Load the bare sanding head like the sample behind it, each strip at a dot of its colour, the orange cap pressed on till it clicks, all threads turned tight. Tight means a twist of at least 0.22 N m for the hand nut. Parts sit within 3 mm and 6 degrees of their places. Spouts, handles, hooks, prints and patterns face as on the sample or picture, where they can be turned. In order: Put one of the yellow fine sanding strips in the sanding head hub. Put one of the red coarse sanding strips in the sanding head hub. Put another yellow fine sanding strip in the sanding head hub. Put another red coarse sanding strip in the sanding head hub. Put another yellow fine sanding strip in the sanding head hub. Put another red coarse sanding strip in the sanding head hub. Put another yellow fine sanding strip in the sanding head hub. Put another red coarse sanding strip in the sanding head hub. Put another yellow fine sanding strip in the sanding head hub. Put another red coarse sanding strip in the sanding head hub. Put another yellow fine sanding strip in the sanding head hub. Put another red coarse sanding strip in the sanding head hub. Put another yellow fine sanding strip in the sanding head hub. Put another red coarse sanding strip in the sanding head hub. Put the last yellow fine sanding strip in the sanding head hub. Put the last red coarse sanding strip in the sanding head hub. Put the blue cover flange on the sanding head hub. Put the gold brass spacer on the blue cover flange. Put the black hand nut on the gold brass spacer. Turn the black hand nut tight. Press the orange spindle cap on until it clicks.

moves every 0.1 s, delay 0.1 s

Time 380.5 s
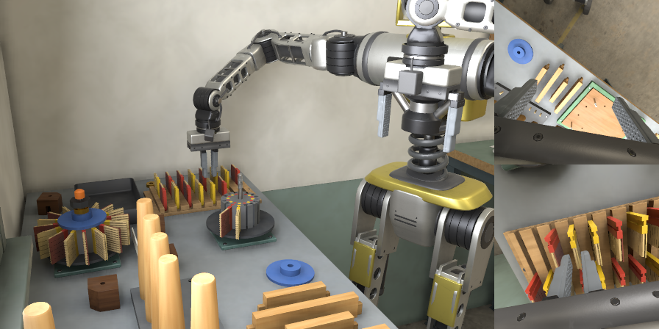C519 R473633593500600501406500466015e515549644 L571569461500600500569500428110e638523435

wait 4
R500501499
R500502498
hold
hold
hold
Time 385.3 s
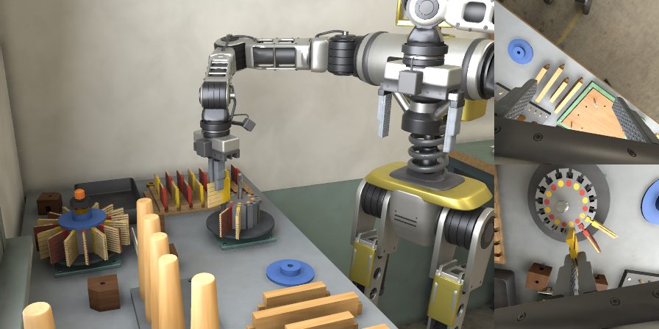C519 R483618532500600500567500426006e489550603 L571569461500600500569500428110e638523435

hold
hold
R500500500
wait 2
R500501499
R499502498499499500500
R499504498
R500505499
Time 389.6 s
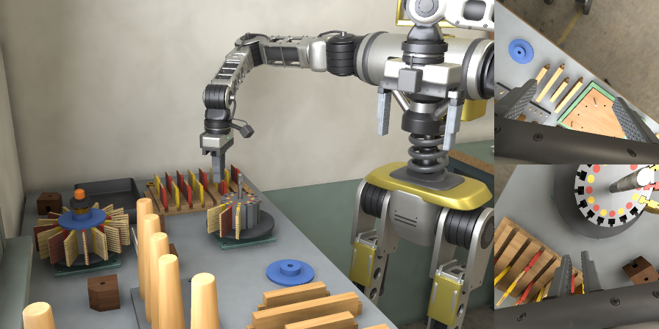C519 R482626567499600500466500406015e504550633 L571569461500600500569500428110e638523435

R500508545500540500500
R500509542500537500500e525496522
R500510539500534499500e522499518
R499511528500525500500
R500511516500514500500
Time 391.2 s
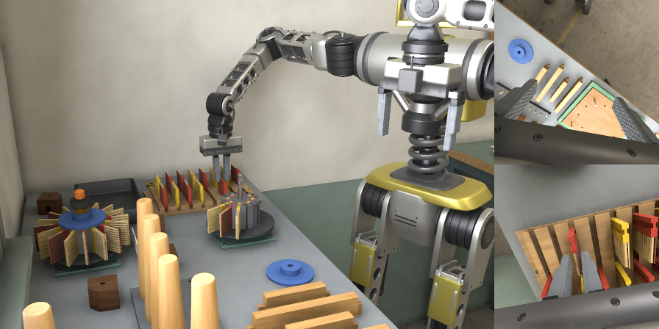C519 R482638596501600500406500466015e518547646 L571569461500600500569500428110e638523435

R500504500
R500502500500500500485
hold
hold
hold
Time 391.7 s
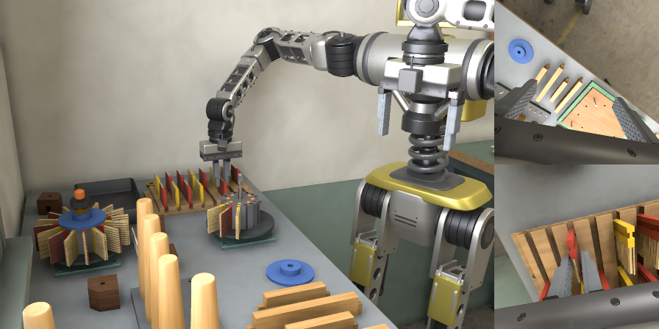C519 R482641596501600500406501466015e517548645 L571569461500600500569500428110e638523435

hold
hold
R500499500
R500489500
R500476499
R500471498500499500500
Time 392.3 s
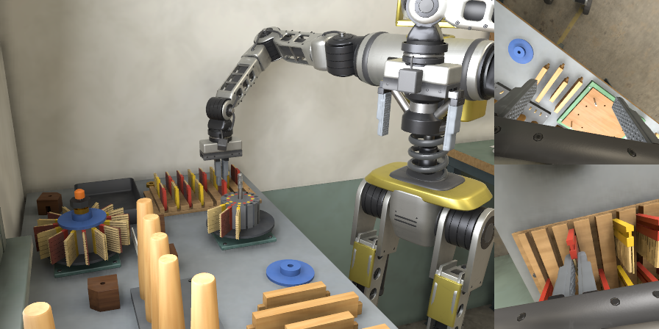C519 R482639596501600500406501466006e518547646 L571569461500600500569500428110e638523435

R500473497500497500500
R499476488500491500500
R498479477500482500500
R498481465500473500500 L500500500
R498484457500467500500
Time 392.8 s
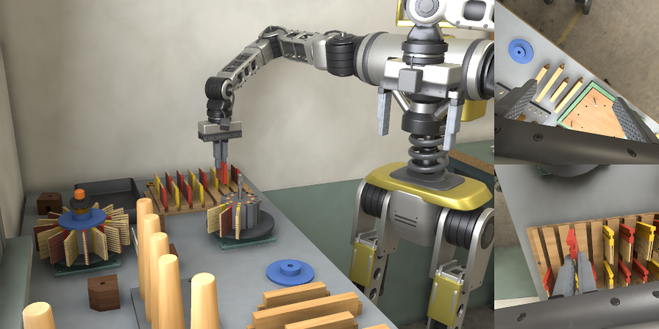C519 R481625590500600500412500452006e519547647 L571569461500600500569500428110e638523435

R497487454500464500500
R497489454500464500500
R497490454500464500500
R497492453500464500500e471501464
R497494453500464500500
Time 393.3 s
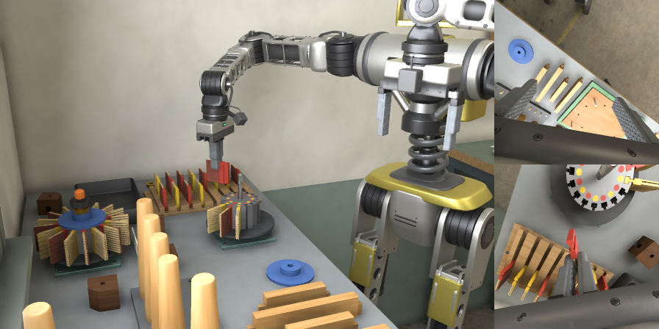C519 R480617565500600500462500408006e504550632 L571569461500600500569500428110e638523435

R497495454499464500500
R498499459499467500500
R498501464500472500500
R499505475500481500500
R500508487500489500500
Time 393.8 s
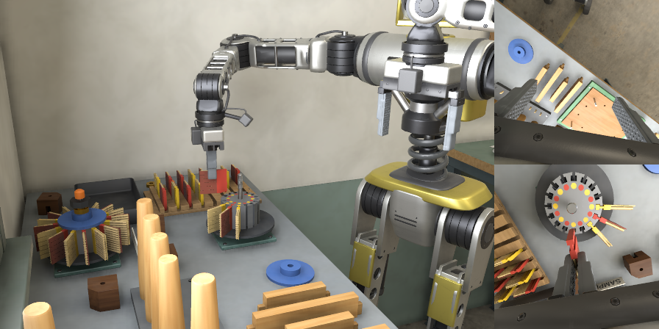C519 R479616542500600501524501403006e492550612 L571569461500600500569500428110e638523435

R500506496
R499502499499499500500
hold
R500500500
hold
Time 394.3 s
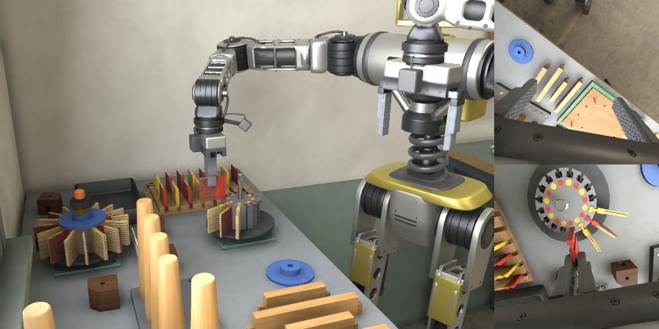C519 R479618538500600500534500406006e491551608 L571569461500600500569500428110e638523435

R500503501
R500506501
R500509500
R500512500500500501500
R500519500
R500525500
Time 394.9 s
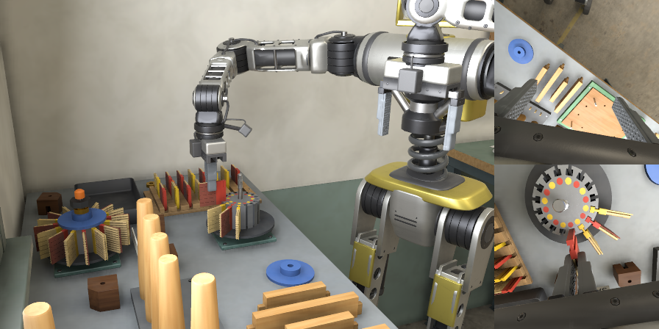C519 R479622538500600500534500406006e491553608 L571569461500600500569500428110e638523435

R500526500
R500522500
R500515500500500500500
R500508500
R500503500
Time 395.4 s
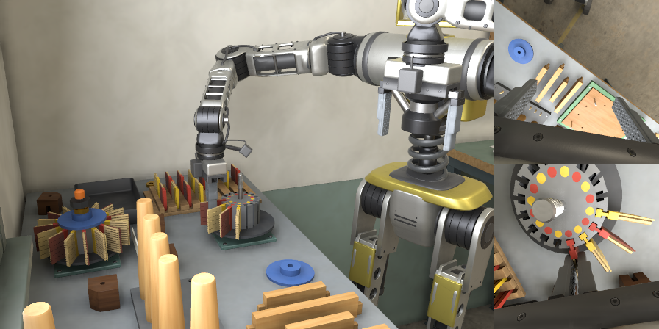C519 R479634538500600500534500406006e490557606 L571569461500600500569500428110e638523435

hold
hold
R500502500500500500510
R500502500500500500509
hold
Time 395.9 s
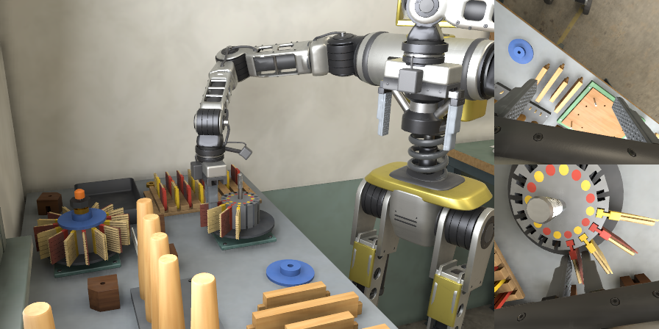C519 R479635538500600500534500406016e490557606 L571569461500600500569500428110e638523435

hold
R500495500
R500485500
R500479502500502500500e501489505
R498481508500507500500
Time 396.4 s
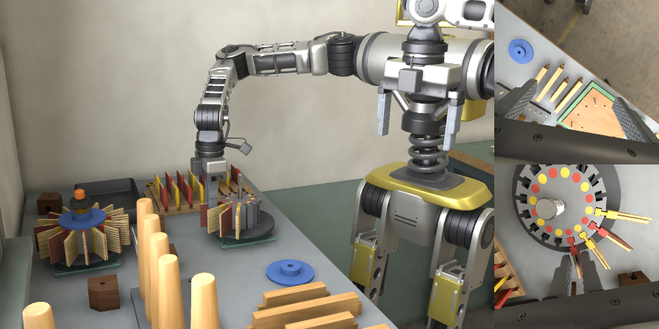C519 R479631538499600500534500406015e490556606 L571569461500600500569500428110e638523435

R496485518500515500500
R492490530500526500500
R490495539500534500500
R490500543500537499500
R490502544500538499500
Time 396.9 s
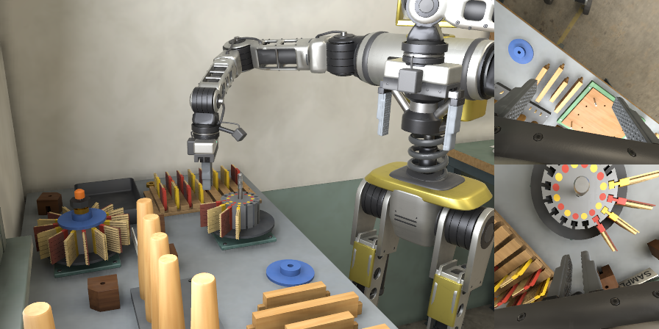C519 R475625553500600500490500401015e495552618 L571569461500600500569500428110e638523435

R489504544501539500500
R489506545501539500500
R488508545500538500500
R489510543500537500500
R491511539500534500500
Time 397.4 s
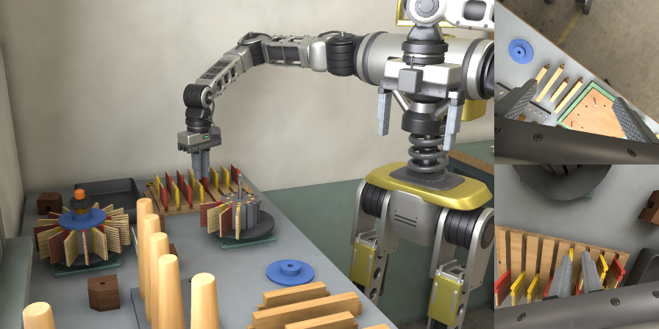C519 R469628578501600500425500434015e505550634 L571569461500600500569500428110e638523435

R493512532501528500500
R495512520501518501500
R497510510500509501500
R498505504500503500500
R500501501
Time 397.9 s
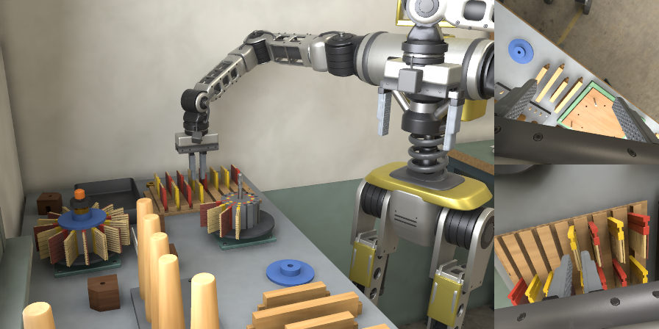C519 R465634590500600500406500466015e509549639 L571569461500600500569500428110e638523435

hold
hold
R500502500
R500505500
R500511500
R500516500
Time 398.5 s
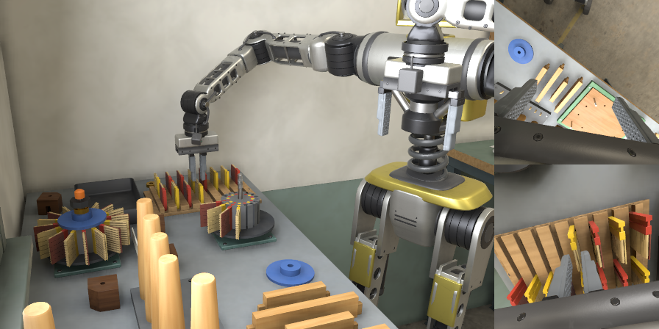C519 R466635590501600500406501466015e509549638 L571569461500600500569500428110e638523435

R500514500
R500508500
R500503500
R500501500500499501485
hold
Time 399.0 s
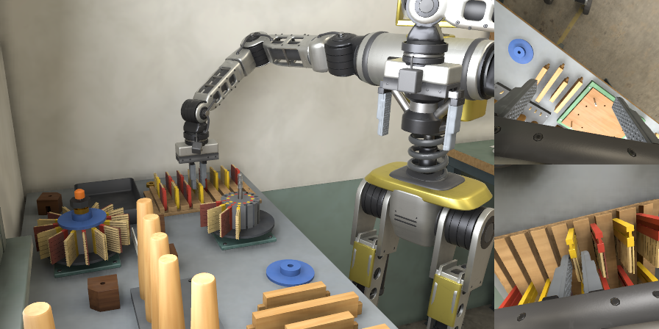C519 R466641590500600500406501466015e507550637 L571569461500600500569500428110e638523435

R500500500500500500500
hold
R500498500
R500485500
R500472499
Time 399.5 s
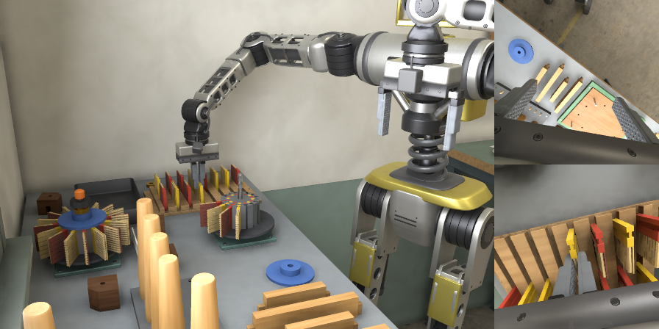C519 R466640590500600501406500465006e507550637 L571569461500600500569500428110e638523435

R501468497500498500500
R502470492500494500500
R505473478500484499500
R509476465500474499500
R512479454500466500500
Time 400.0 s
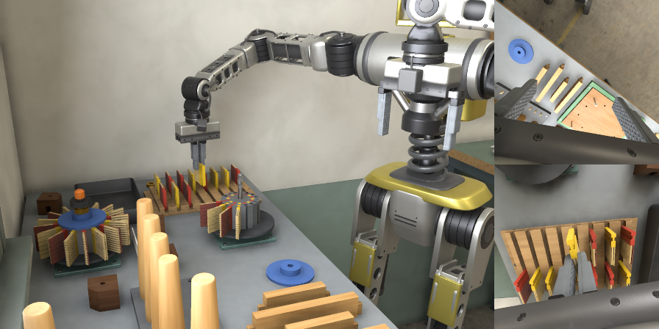C519 R467624583500600500414500449006e510548639 L571569461500600500569500428110e638523435

R514483449500462500500
R514487447500460500500e476502470
R513491448500461500500
R512495453500465500500
R511500460499470499500
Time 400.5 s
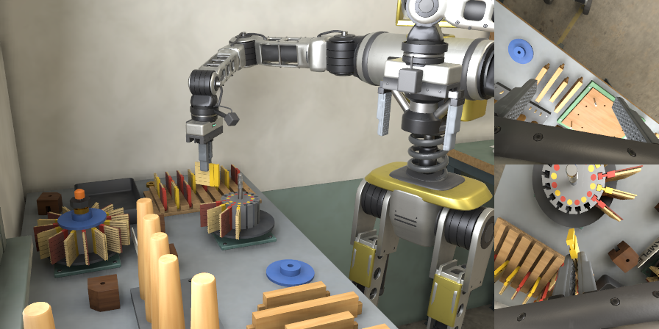C519 R475616555499600501469500405006e498550625 L571569461500600500569500428110e638523435

R507505474499480499500
R503508487500489500500
R501506495
hold
hold
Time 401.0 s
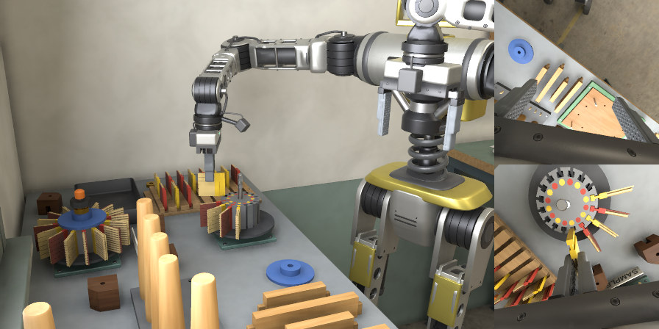C519 R478618545500600500496500400006e493552615 L571569461500600500569500428110e638523435

R500500500
hold
R500503500
R500506499
R500510499
R500514500
R500520500499500500500
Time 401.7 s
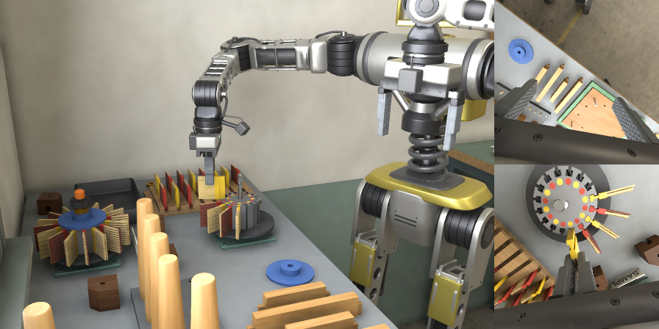C519 R478621545500600500496500400006e493552614 L571569461500600500569500428110e638523435

R500525500
R500525500
R499521501
R500514500
R500507500
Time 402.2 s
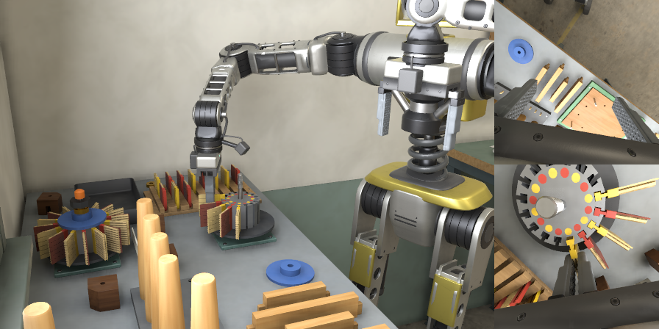C519 R478633545500600500496500400006e493556612 L571569461500600500569500428110e638523435

R500503500
hold
hold
R500500500 L499498500
hold
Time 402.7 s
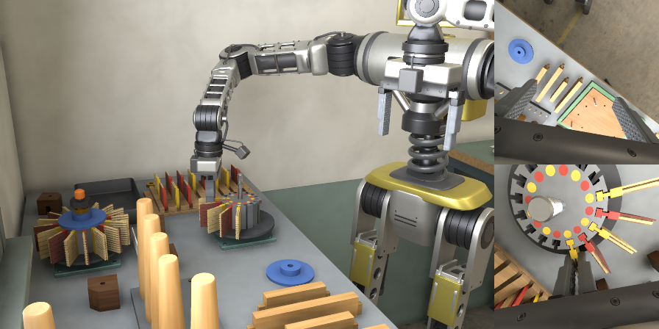C519 R478634545500600500496500400006e492556612 L571569461500600500569500428110e638523435

L500498500
hold
R500500500500500500510 L500500500
R500500500500500500509
hold
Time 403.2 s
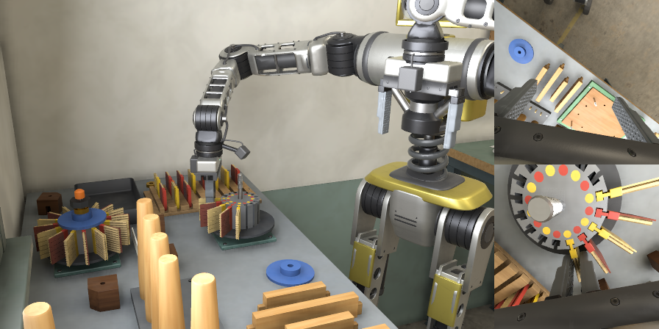C519 R478634545500600500496500400016e492556612 L571568461500600500569500428110e638522435

hold
hold
R500492500
R499483501
R497480505500504500500
R495483511500509500500
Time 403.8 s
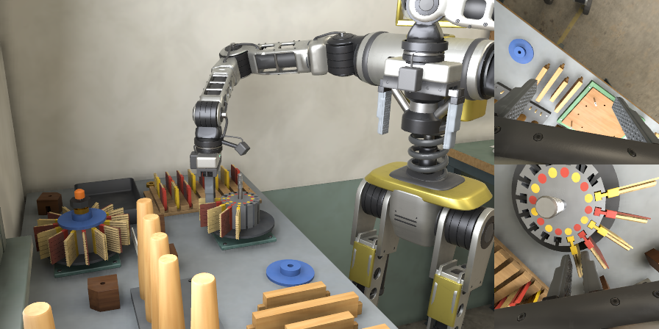C519 R477631545500600499496499400015e493555613 L571568461500600500569500428110e638522435

R490488523500518500500
R484493534500527500500
R481498542500533500500
R479503545500537500500
R478507547500538500500
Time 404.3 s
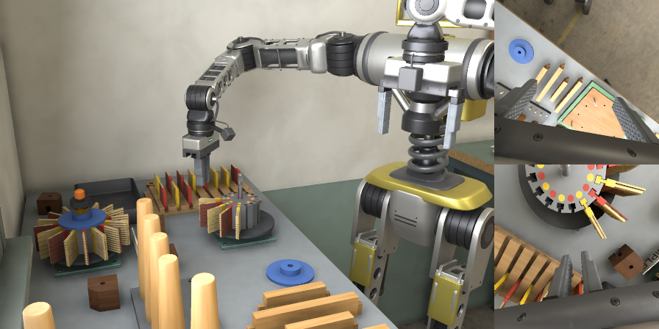C519 R471625560500600499457499410015e498552624 L571568461500600500569500428110e638522435

R478510547500537500500
R480511542500534500500
R483512536500529500500
R488513525501520500500
R493513514501511500500
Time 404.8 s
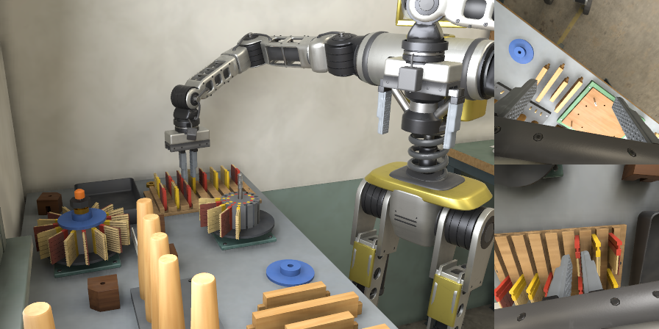C519 R459630583500600499410499456015e505551634 L571568461500600500569500428110e638522435

R498509505500504500500
R500503502
hold
hold
hold
